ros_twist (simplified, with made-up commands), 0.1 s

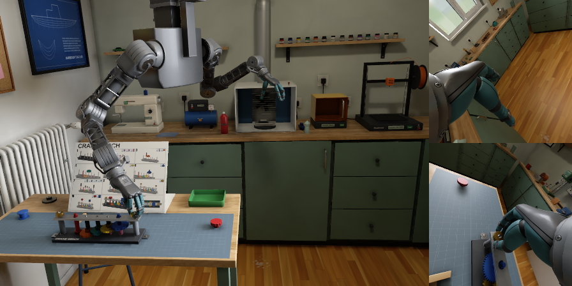R 270 -565 100, 0 -1 -100, 100 -6 0, 21, tips 15 29 124, 23 66 125, 6 65 125, -10 43 56. L 303 439 354, 0 0 -100, -100 0 0, 96, tips 15 12 123, 21 -106 124, 4 -106 125, -13 -107 122. Base. Camera 1163 -1284 660, -57 77 -28, 81 58 -5

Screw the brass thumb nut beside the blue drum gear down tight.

right_twist: {linear: {x: -0.009, y: -0.007, z: 0.003}, angular: {x: -0.03, y: 0.08, z: 1.71}}
right_gripper: {position: 0.027}
right_thumb: {thumb_x: 0.000, thumb_y: -0.020, thumb_z: 0.002}
right_index: {index_x: -0.005, index_y: 0.025, index_z: 0.002}
right_middle: {middle_x: 0.004, middle_y: 0.024, middle_z: 0.001}
right_ring: {ring_x: 0.000, ring_y: 0.000, ring_z: 0.000}
left_twist: {linear: {x: 0.000, y: 0.000, z: 0.000}, angular: {x: 0.00, y: 0.00, z: 0.00}}
left_gripper: {position: 0.096}
left_thumb: {thumb_x: 0.000, thumb_y: 0.000, thumb_z: 0.000}
left_index: {index_x: 0.000, index_y: 0.000, index_z: 0.000}
left_middle: {middle_x: 0.000, middle_y: 0.000, middle_z: 0.000}
left_ring: {ring_x: 0.000, ring_y: 0.000, ring_z: 0.000}
cmd_vel: {linear: {x: 0.000, y: 0.000}, angular: {z: 0.00}}
